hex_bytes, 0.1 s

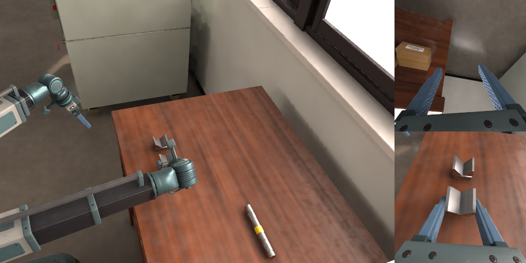R -47 931 754, -25 66 71, 94 0 33, 50. L -412 999 1011, 26 94 21, -65 1 76, 72. Camera 1816, 4 72 70, 100 -6 0

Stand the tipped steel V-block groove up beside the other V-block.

80080080080080080080480080080080080080019D
